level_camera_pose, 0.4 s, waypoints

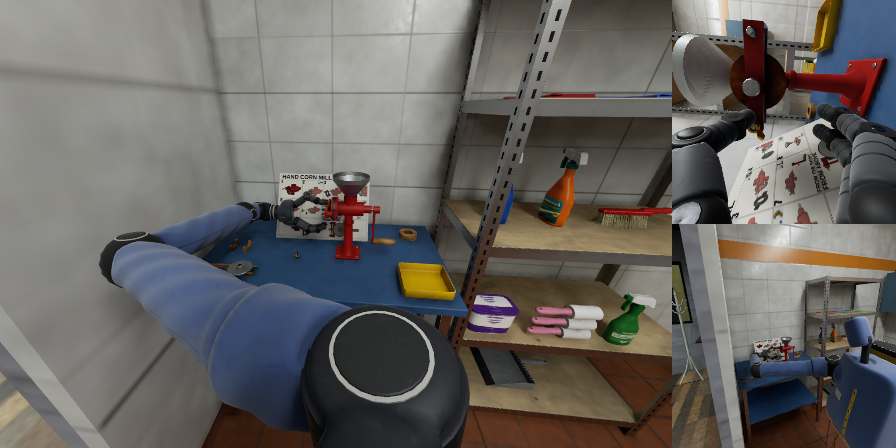R -59 396 920, 100 0 -9, 0 100 -1, 79, tips 0 -49 176, 15 52 179, -15 52 179. Base. Head -75 25. Camera 552, 0 43 90, 100 0 0
R485599480600500491500600499079t500500500i500500500m500500500 B500500500 E500500

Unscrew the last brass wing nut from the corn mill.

R486598489600500491500600499083t500495501
